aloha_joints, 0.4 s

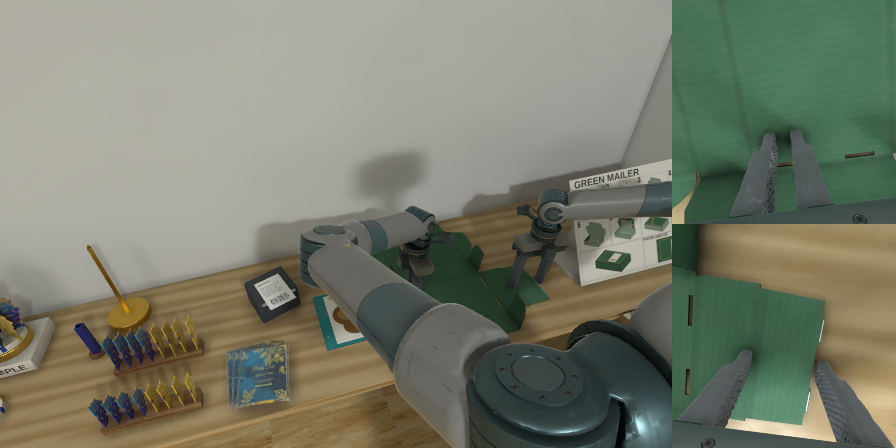R joints 68 38 -93 88 74 -70 53, 618 -230 795, 1 6 -100, 0 -100 -6, 70. L joints 74 19 -102 74 79 -69 -31, 661 94 795, 1 0 -100, -100 0 -1, 16. Torso joints 784. Base. Camera -53 408 1645, 79 -12 -60, -22 -97 -8
[1.291, 0.327, -1.782, 1.290, 1.384, -1.206, -0.545, 0.12, 1.179, 0.670, -1.621, 1.542, 1.292, -1.226, 0.919, 0.55, 0.784, 0.000, 0.000, 0.000]

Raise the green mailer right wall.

[1.275, 0.321, -1.786, 1.269, 1.379, -1.192, -0.555, 0.12, 1.183, 0.655, -1.617, 1.539, 1.294, -1.236, 0.928, 0.55, 0.782, 0.000, 0.000, 0.000]
